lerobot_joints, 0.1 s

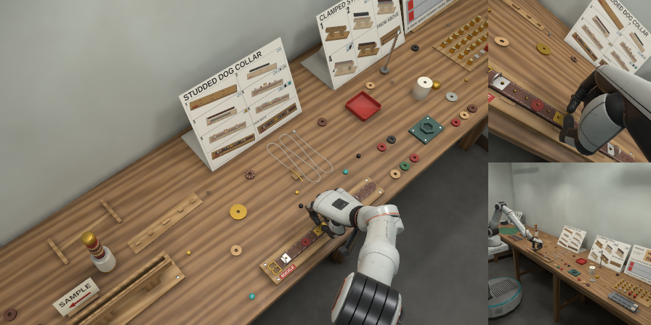R joints 70 25 110 47 52 -126, 387 -459 52, 7 -1 -100, 100 -5 7, 0, tips 24 52 155, 26 78 157, 9 63 91, -15 60 82, -31 59 74. Torso joints 513. Base. Camera 113 120 1361, 39 -36 -85, -68 -73 0
{"j1.pos": 69.7, "j2.pos": 25.1, "j3.pos": 110.0, "j4.pos": 46.7, "j5.pos": 51.6, "j6.pos": -125.6, "grip.pos": 0, "thumb_x.pos": 24.3, "thumb_y.pos": 51.5, "thumb_z.pos": 155.0, "index_x.pos": 25.9, "index_y.pos": 78.4, "index_z.pos": 157.2, "middle_x.pos": 9.1, "middle_y.pos": 62.8, "middle_z.pos": 91.5, "ring_x.pos": -14.6, "ring_y.pos": 60.1, "ring_z.pos": 81.6, "little_x.pos": -31.2, "little_y.pos": 58.5, "little_z.pos": 74.1, "t1.pos": 512.6, "forward.pos": 0.0, "left.pos": 0.0, "turn_left.pos": 0.0}

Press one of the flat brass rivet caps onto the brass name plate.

{"j1.pos": 69.6, "j2.pos": 24.9, "j3.pos": 110.4, "j4.pos": 46.9, "j5.pos": 51.0, "j6.pos": -125.6, "grip.pos": 0, "thumb_x.pos": 24.7, "thumb_y.pos": 54.6, "thumb_z.pos": 153.8, "index_x.pos": 26.5, "index_y.pos": 75.4, "index_z.pos": 155.9, "middle_x.pos": 9.0, "middle_y.pos": 62.6, "middle_z.pos": 92.8, "ring_x.pos": -14.7, "ring_y.pos": 60.1, "ring_z.pos": 82.5, "little_x.pos": -30.5, "little_y.pos": 58.4, "little_z.pos": 75.2, "t1.pos": 512.5, "forward.pos": -0.2, "left.pos": 0.0, "turn_left.pos": 0.0}
